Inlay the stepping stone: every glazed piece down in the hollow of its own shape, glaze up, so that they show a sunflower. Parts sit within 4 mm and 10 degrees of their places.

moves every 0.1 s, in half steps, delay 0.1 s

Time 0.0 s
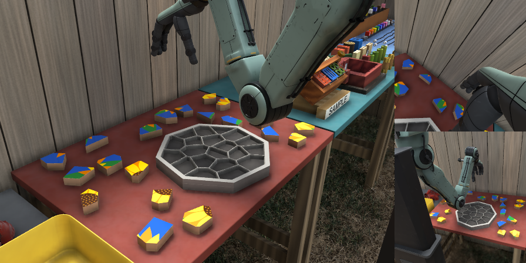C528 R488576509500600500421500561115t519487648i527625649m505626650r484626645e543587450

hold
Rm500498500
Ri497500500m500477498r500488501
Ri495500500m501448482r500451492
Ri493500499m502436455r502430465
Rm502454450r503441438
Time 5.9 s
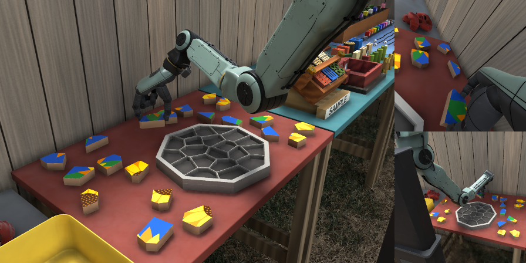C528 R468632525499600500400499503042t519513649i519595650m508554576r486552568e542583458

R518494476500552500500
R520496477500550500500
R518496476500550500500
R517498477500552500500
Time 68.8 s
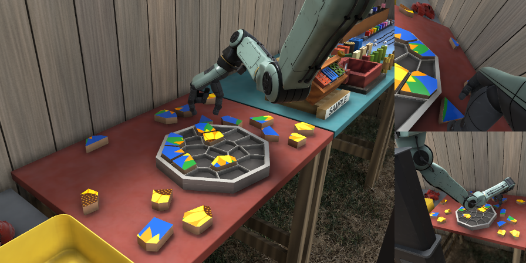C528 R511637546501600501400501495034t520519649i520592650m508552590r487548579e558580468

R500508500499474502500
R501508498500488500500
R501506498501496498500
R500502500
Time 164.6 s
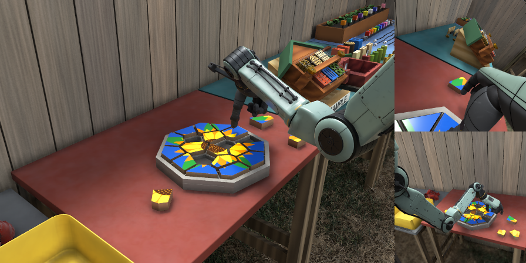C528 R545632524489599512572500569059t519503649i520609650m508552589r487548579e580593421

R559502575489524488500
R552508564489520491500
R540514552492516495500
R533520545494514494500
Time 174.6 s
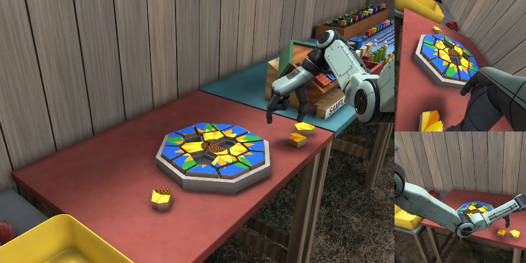C528 R577633522499600499400499495053t519507649i520605650m508553589r486548580e608584444

R577528542503526499500
R549522527503518499500
R523510512501508498500
R507504504501502498500
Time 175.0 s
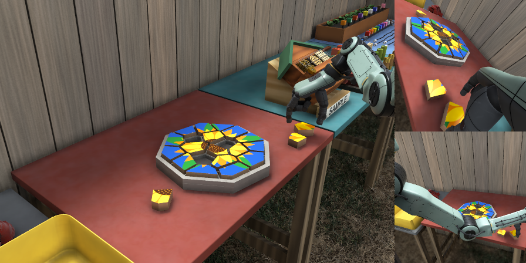C528 R594638531499600500401499514053t519507649i520605650m508553589r486548580e616581446

hold
hold
hold
R498510499t500502500i500496500
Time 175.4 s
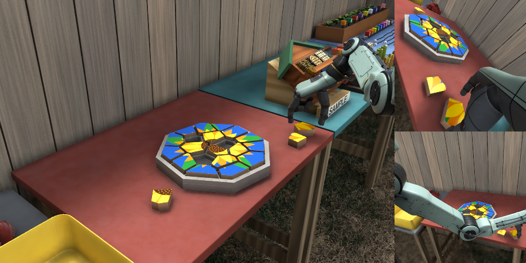C528 R595639531500600500401500515053t519507649i520605650m508553589r486548580e617581447

R498522499t500504500i500495500
R501526498500498500500i500495500
R500522500t500504500i500495500
R500512500t500504500i500495500
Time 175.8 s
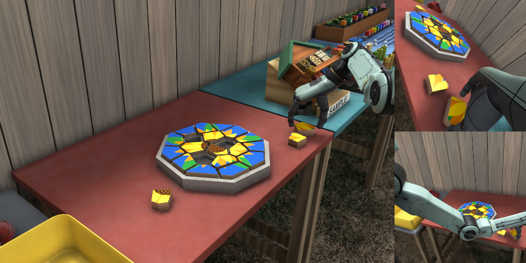C528 R595643531500600500401500515047t519510649i520601650m508553589r486548580e617581447

Ri500495500
Rt500504500i500495500
Rt500504500i500495500
Rt500504500i500495500
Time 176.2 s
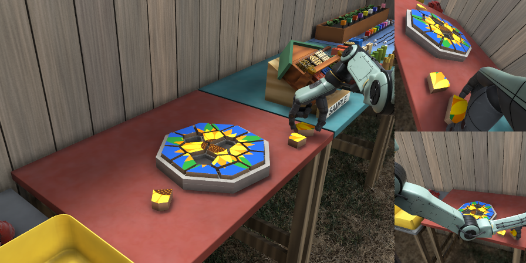C528 R595644531500600500401500514040t519514649i520595650m508553589r486548580e617581447

Rt501500500i500499500
Rt501507499i501493499m500500499r500500498
Rt501514498i502487498m500500496r500500496
Rt501519497i502483497
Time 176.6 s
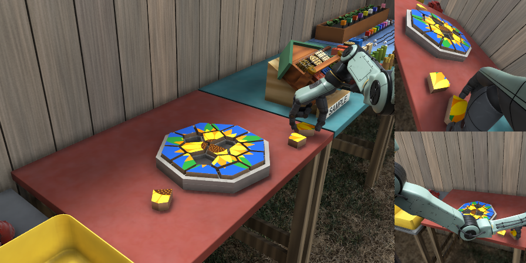C528 R595644531500600500401500514037t520516649i520592650m508553589r486548579e616581447

R500500500m500500496r500500496
Rt501519498i502481497m500500496r500500497
R500498500m500500496r500500497
R500494500m500500496r500501497
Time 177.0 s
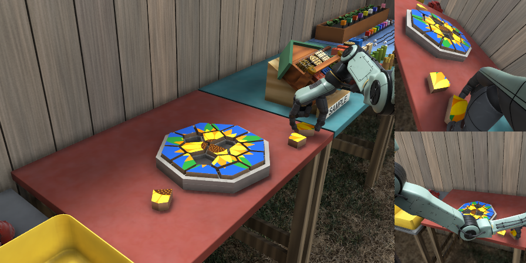C528 R595644531500600500401500514036t520517649i520592650m508553583r486548574e617581447

R500486500m500500496r500501497
R498470499
R495458497500502500500m500500497r500501497
R483458489500508500500
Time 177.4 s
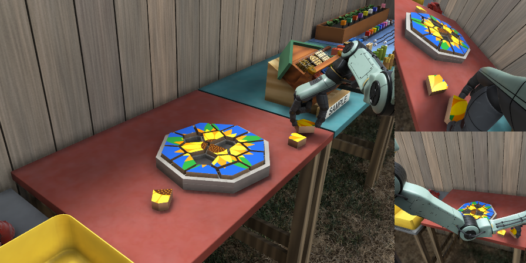C528 R595640531500600500401500515036t520517649i520592650m508553578r486549571e616581447

R466466478500514500500m500501498r500501498
R449474465500520500500
R437476457500526500500r500502499
R426478453500530500500
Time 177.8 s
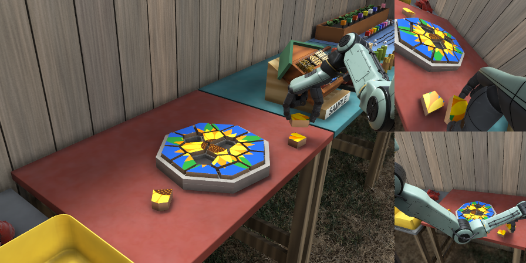C528 R586633526500600500404500527036t520517649i520592650m508554576r486551568e613587439

R414478445500534500500
R407480438499538502500
R403486436499540502500
R403494436499540502500
